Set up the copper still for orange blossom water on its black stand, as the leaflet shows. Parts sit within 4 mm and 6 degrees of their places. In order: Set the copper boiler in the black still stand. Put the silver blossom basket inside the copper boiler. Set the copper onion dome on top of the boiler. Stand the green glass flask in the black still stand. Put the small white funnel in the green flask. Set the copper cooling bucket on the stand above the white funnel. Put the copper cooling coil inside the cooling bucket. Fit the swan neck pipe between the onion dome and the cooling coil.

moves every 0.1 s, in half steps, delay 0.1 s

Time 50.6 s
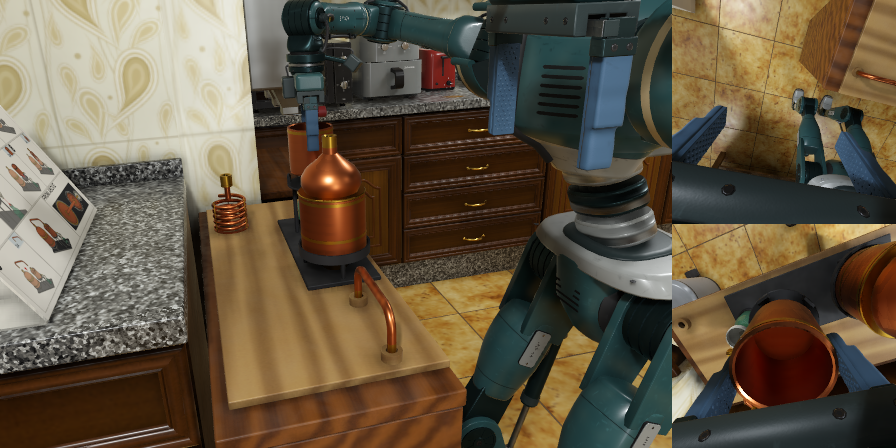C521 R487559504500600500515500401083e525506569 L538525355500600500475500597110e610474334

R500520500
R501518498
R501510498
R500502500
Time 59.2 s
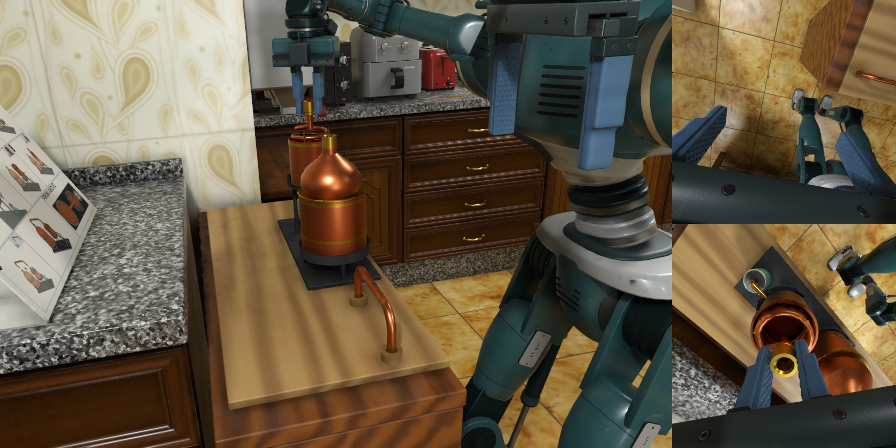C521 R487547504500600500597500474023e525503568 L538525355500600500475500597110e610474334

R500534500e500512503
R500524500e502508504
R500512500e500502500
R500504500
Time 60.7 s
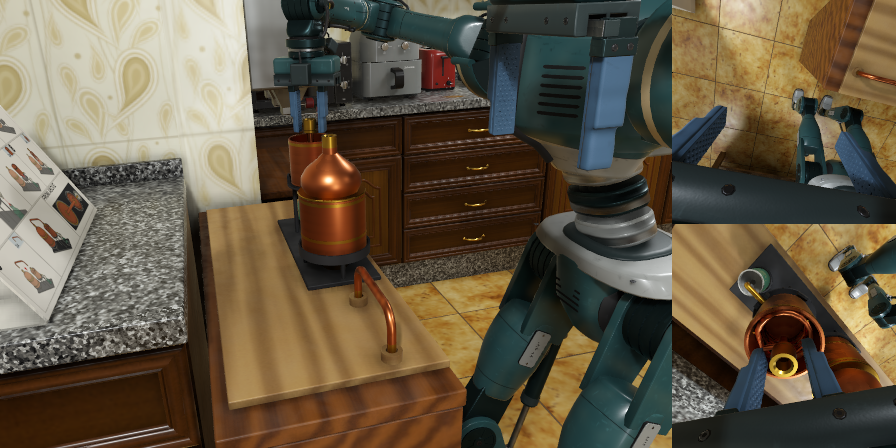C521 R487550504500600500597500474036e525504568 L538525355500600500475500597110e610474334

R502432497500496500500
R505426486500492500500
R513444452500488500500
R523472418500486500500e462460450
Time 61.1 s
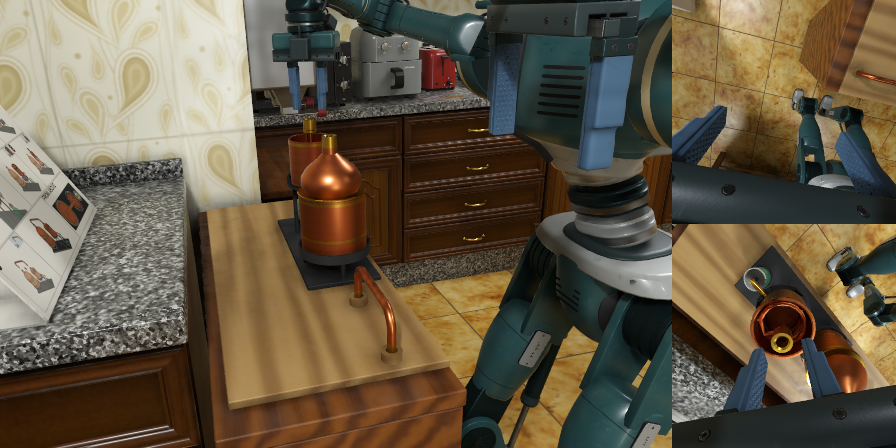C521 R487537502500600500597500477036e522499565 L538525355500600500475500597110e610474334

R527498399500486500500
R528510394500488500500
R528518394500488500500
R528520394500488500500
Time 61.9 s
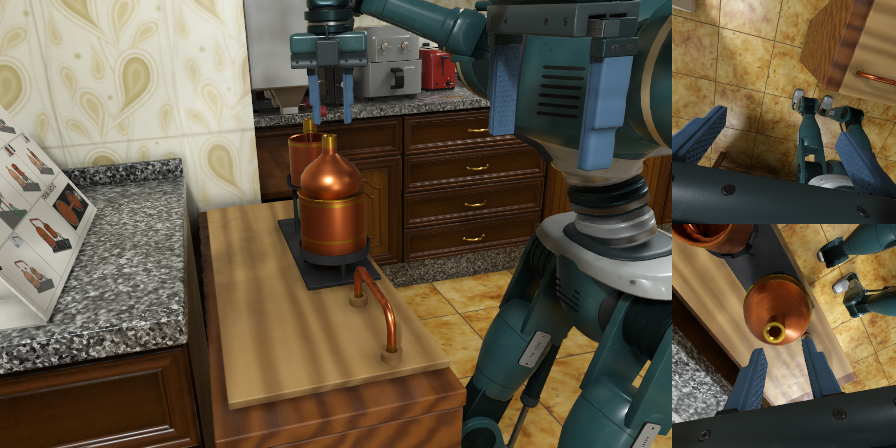C521 R499541459500600501600500496036e504489531 L538525355500600500475500597110e610474334

R528520394497488500500
R528518394497488500500
R530520395499488502500e493498398
R527526399500488500500e500502396
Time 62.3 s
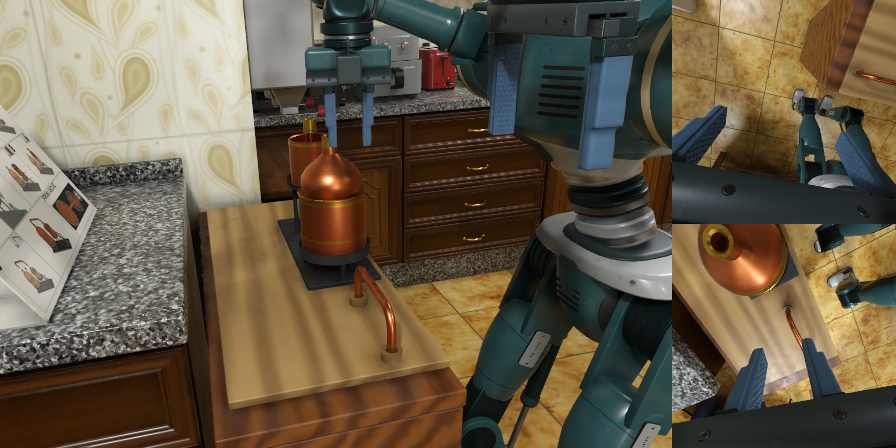C521 R506546434500600501600500506036e500489509 L538524355500600500475500597110e610474334

R524544406498486499500e502516407
R519564420498484499500
R513586445499486502500
R506600468499486502500
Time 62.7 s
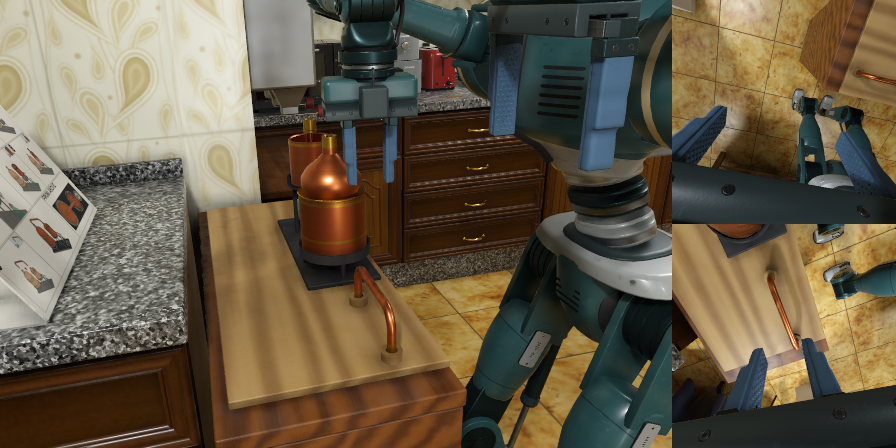C521 R511558417501600501599499516036e501495491 L538525355500600500475500597110e610474334

R501604486499488502500
R498598496498488499500
R497578500498492499500
R499554502499494502500
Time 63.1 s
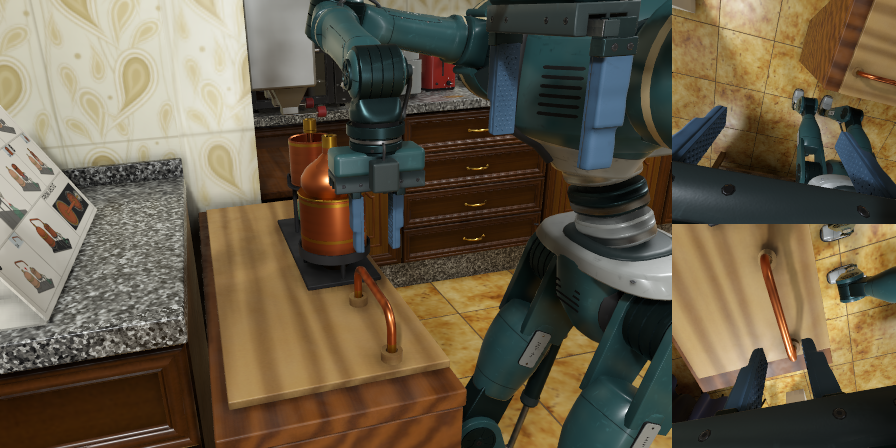C521 R511576416501600500597499523036e499506488 L538525355500600500475500597110e610474334

R500526500
hold
hold
hold
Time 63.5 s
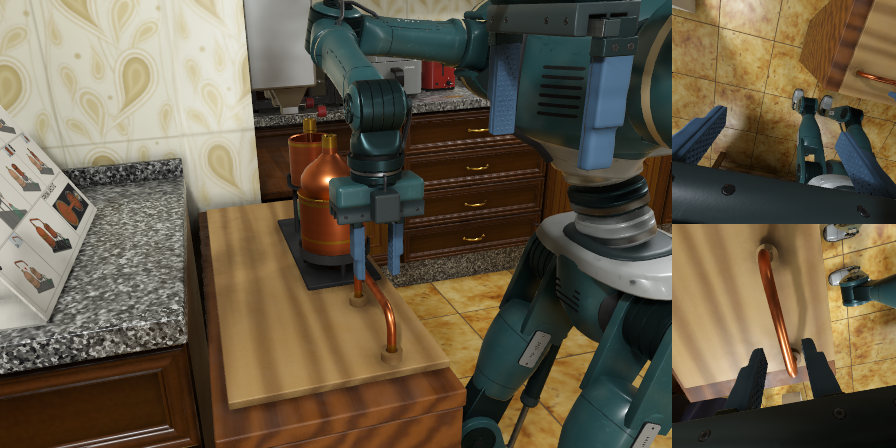C521 R511581415500600500597500525036e499507488 L538525355500600500475500597110e610474334

R499520502
R499542502
R500550500
R501542498
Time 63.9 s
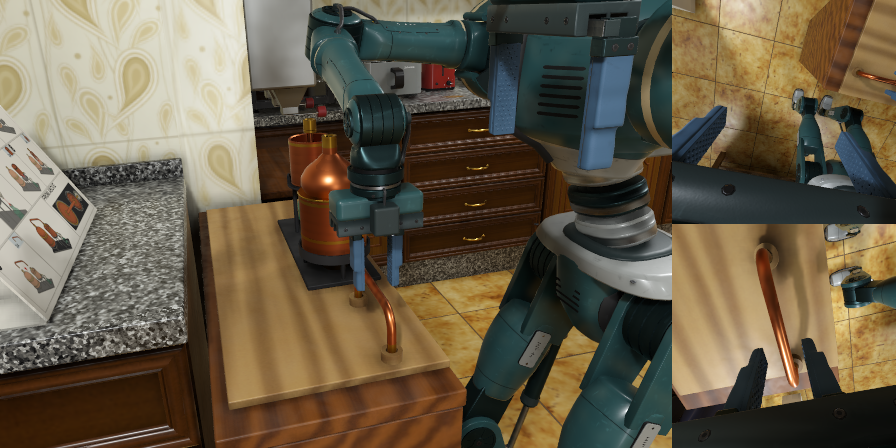C521 R511588416500600500597500525036e498511487 L538525355500600500475500597110e610474334

R500524500
R500508500
hold
hold
R500500500501500498464
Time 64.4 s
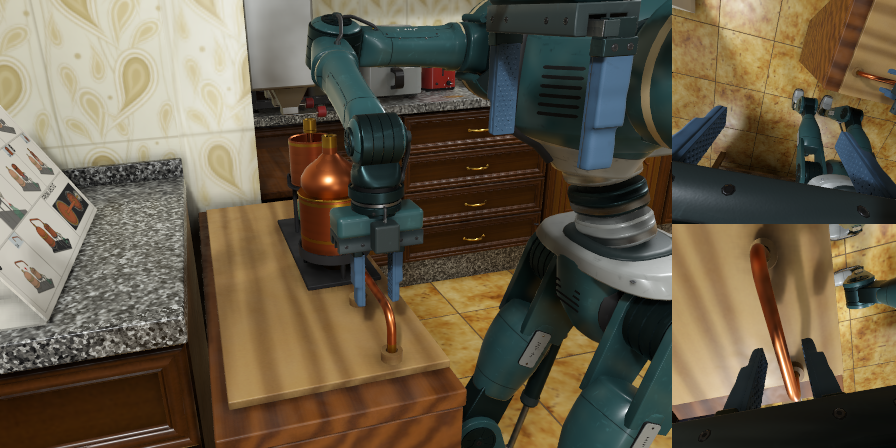C521 R511591416500600500597500525036e498513486 L538525355500600500475500597110e610474334

hold
hold
hold
hold
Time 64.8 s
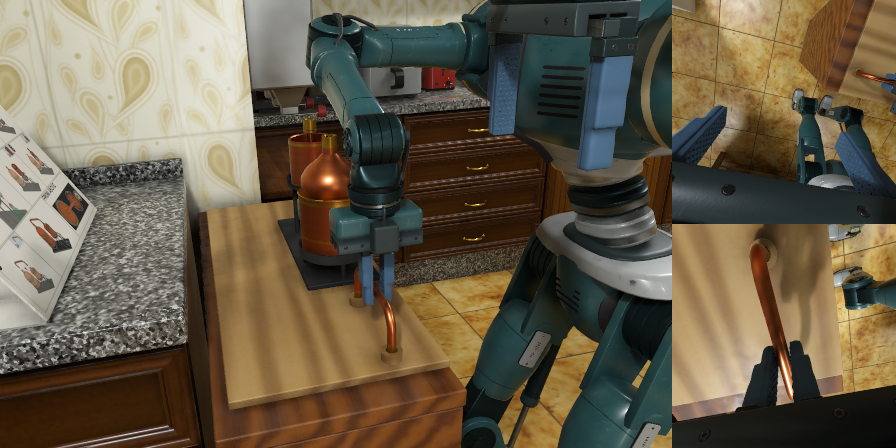C521 R511591416501600500597499525011e499513486 L538525355500600500475500597110e610474334

hold
R500488500
R500466500
R491444506
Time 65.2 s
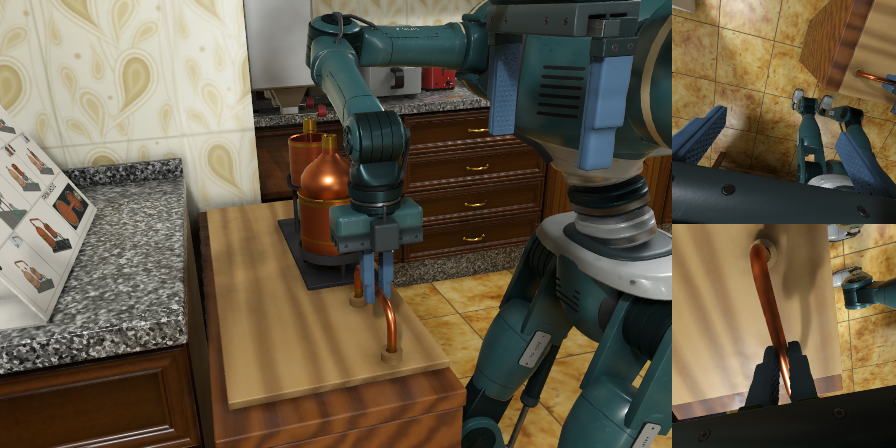C521 R511586416501600500597499525011e498511487 L538525355500600500475500597110e610474334

R474432515
R451430526
R431436536500500500500
R421444544
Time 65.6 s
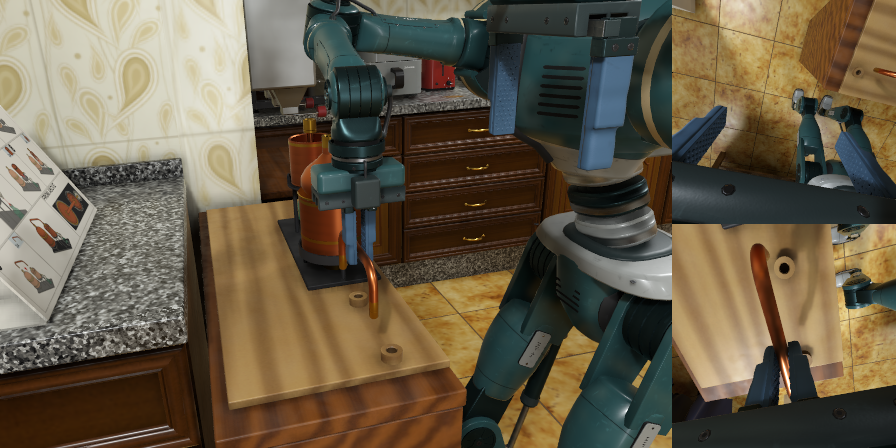C521 R500573422501600500597499525011e497505494 L538525355500600500475500597110e610474334

R419446550
R427442555e500472554
R435438561e503468557
R446438570
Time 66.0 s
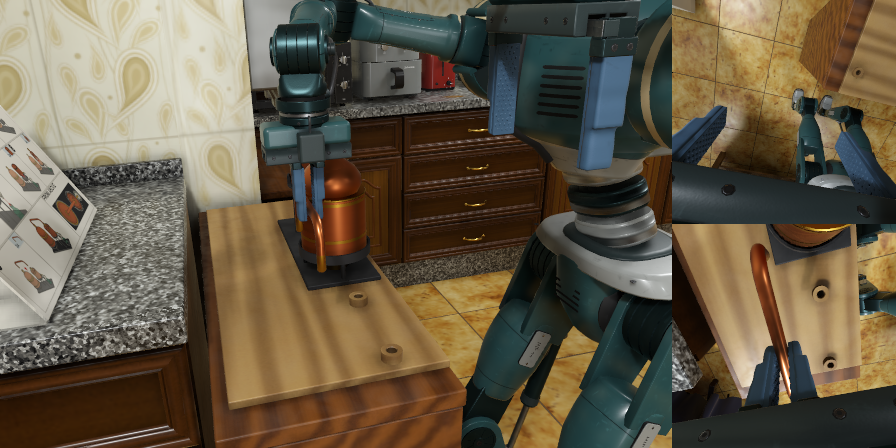C521 R486562432501600500597499525011e497499506 L538524355500600500475500597110e610474334

R459436576
R470434582
R483434584
R496436586
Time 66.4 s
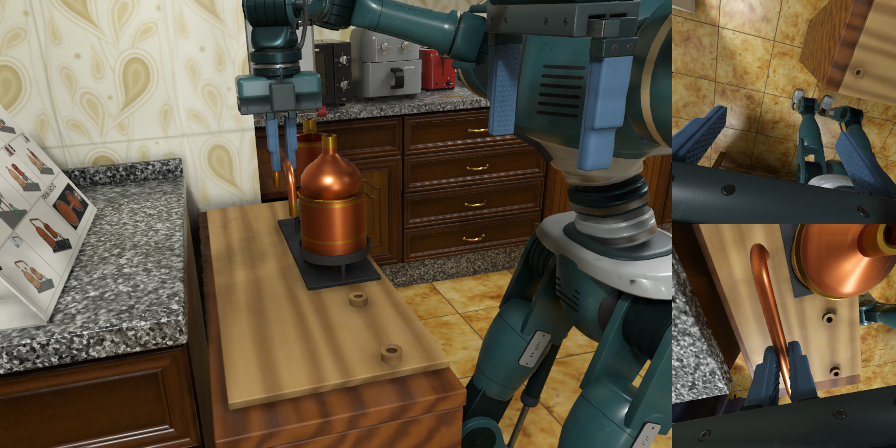C521 R479549448500600500597500525011e500494521 L538525355500600500475500597110e610474334

R509436589
R522440588501498498500
R534444585
R544448582e540484577
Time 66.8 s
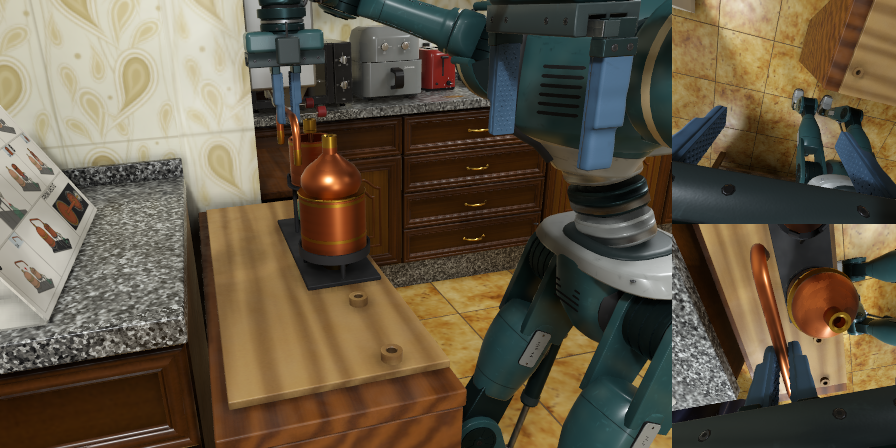C521 R484535469500600500597500526011e506491538 L538525355500600500475500597110e610474334

R546454579e542488571
R542468568e539494561
R530488550e528504546
R519498529
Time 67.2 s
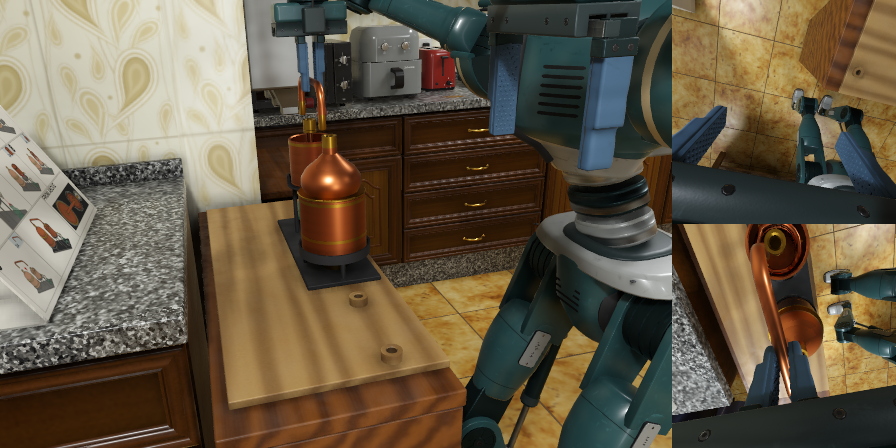C521 R491529481500600500597500526011e514490551 L539525355500600500475500597110e610474334

hold
R502500501
hold
hold
R500510500
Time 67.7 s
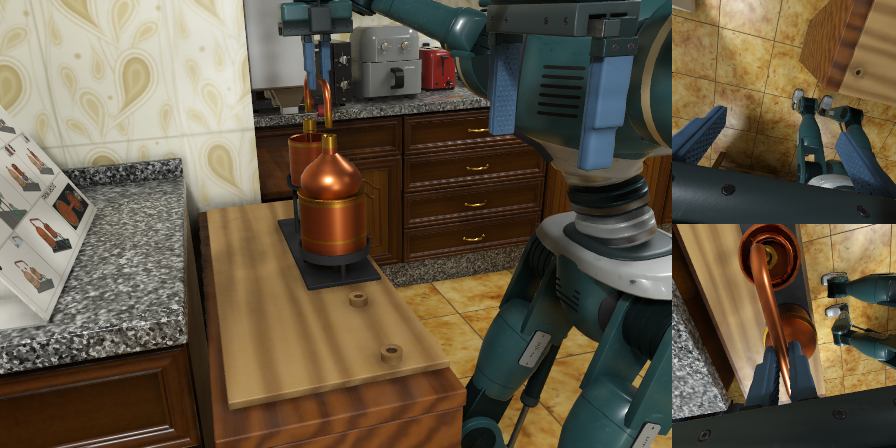C521 R492530482501600501597499526011e514490552 L538525355500600500475500597110e610474334

R499520502
R499526502
R499526502
R500524500
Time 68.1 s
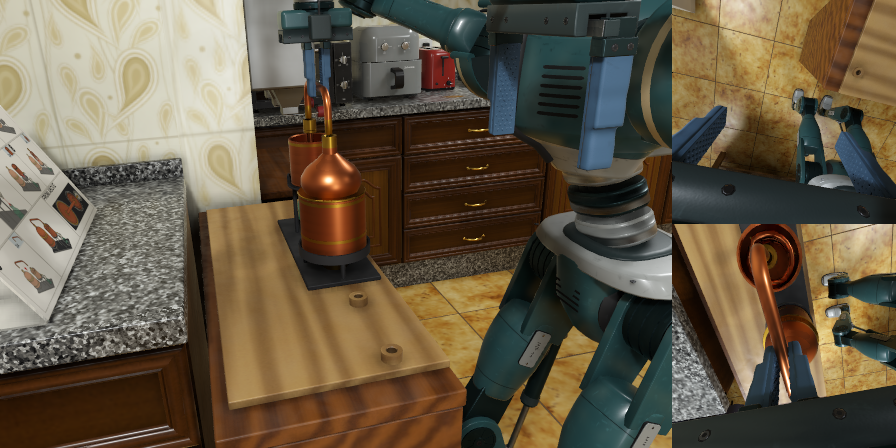C521 R492534483501600501597499526011e514492553 L538525355500600500475500597110e610474334

R500520500
R500512500
hold
hold
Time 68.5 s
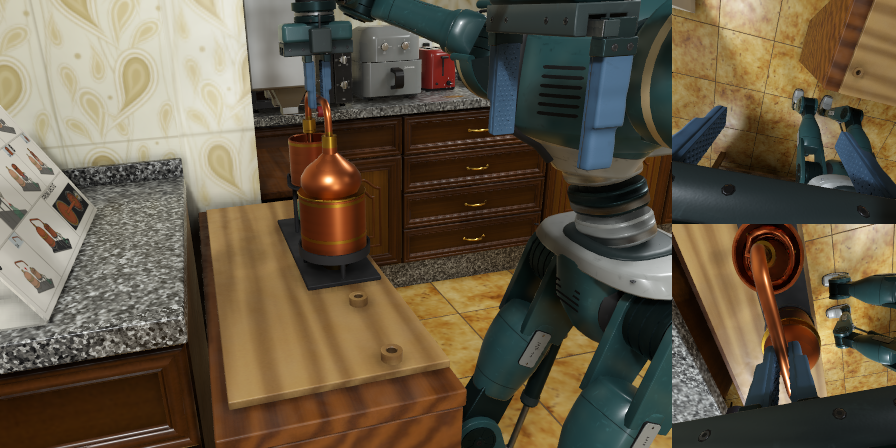C521 R492537483501600501597499526011e514494553 L538525355500600500475500597110e610474334

R500500500499500502513
R500498500
hold
hold
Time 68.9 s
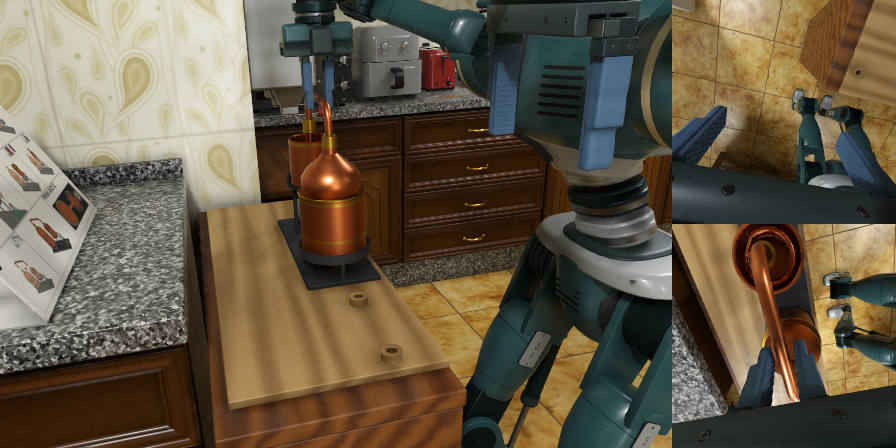C521 R492537483500600500597500526024e514494554 L538525355500600500475500597110e610474334

hold
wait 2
R500476500
R501454506
R509446529
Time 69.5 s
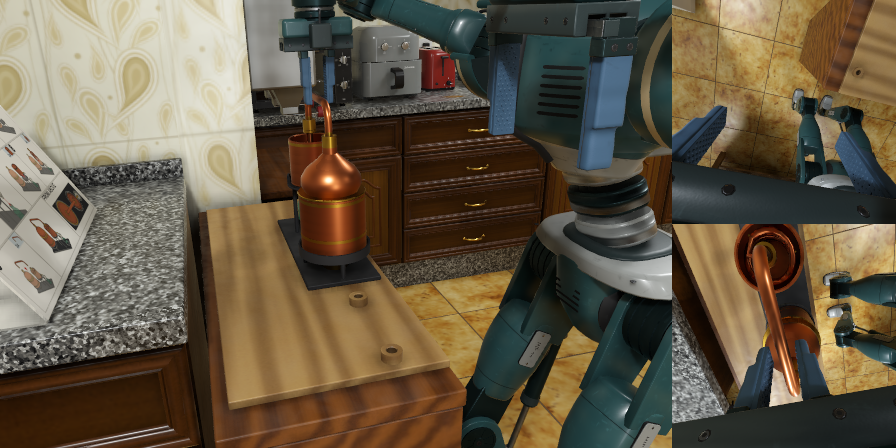C521 R492532483500600500597500526024e514492553 L538525355500600500475500597110e610474334

R517450557
R524458585
R528464600
R531470603e561524565
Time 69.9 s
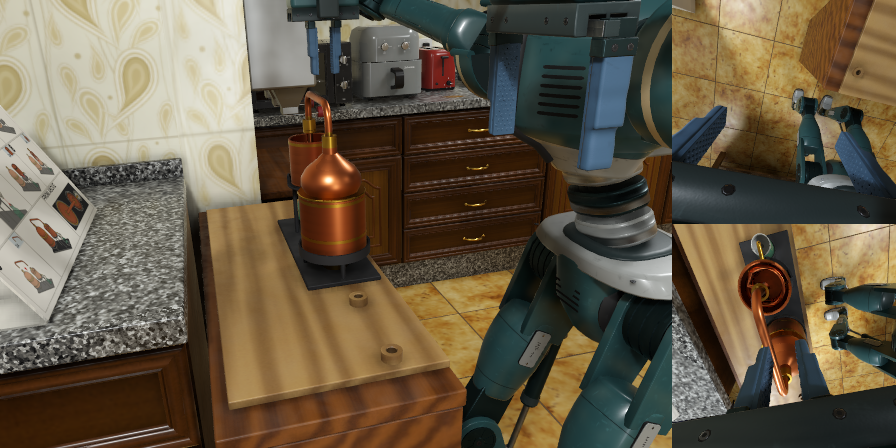C521 R497522501500600500597500526024e523494564 L538525355500600500475500597110e610474334

R529474596e559524555
R523480577e550514540
R515486553e543500526
R508494526501500498500
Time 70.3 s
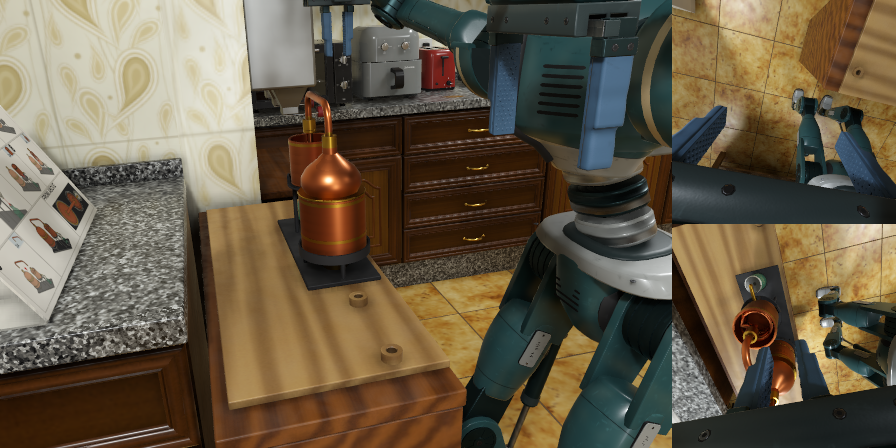C521 R501518516500600500597500526024e535497573 L538525355500600500475500597110e610474334

R501498508
hold
hold
hold
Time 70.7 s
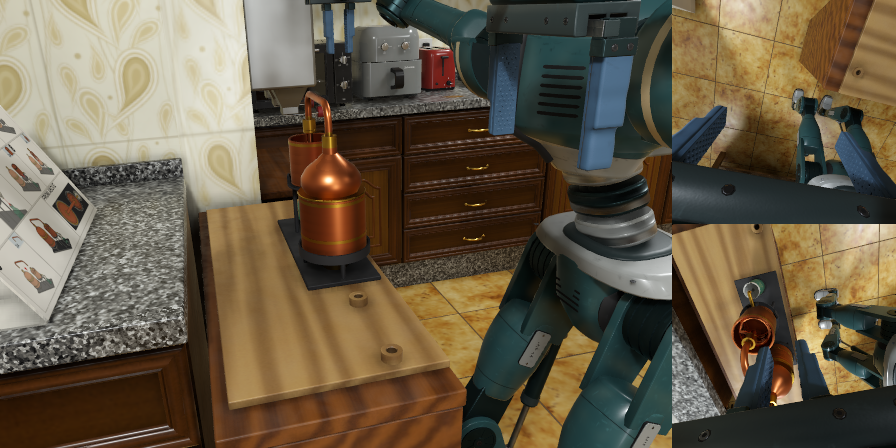C521 R501518516500600500597500526024e535497574 L538525355500600500475500597110e610474334

hold
hold
hold
hold
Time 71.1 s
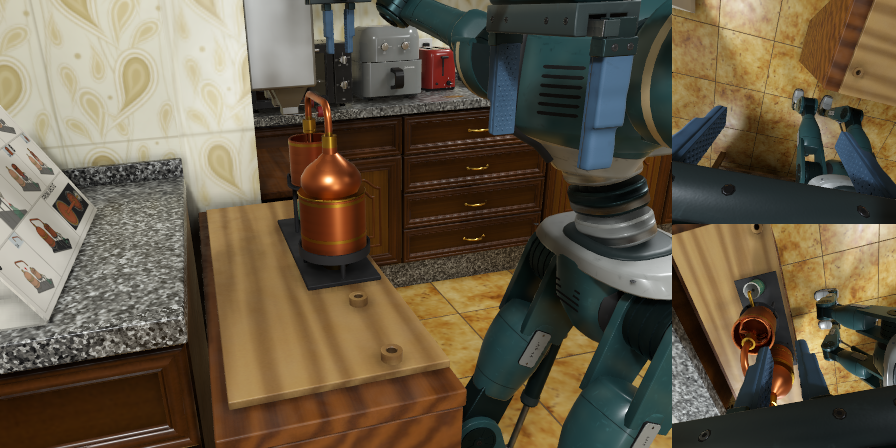C521 R501518516500600500597500526024e535497574 L538525355500600500475500597110e610474334

hold
hold
hold
hold
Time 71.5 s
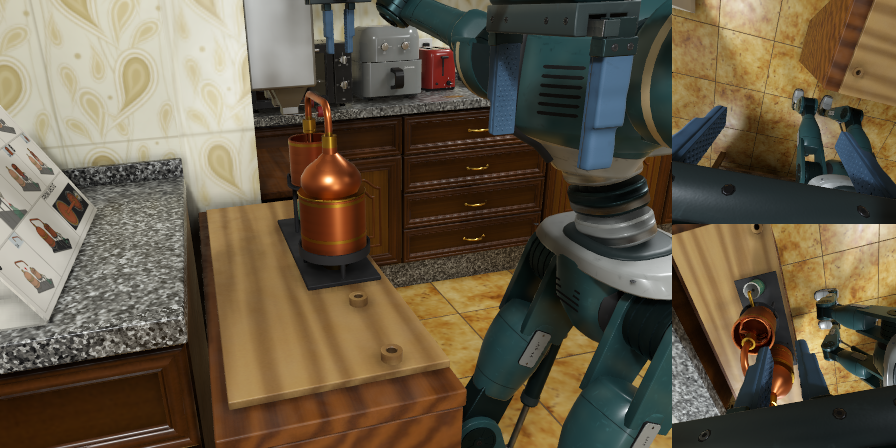C521 R501518516500600500597500526024e535497574 L538525355500600500475500597110e610474334

done
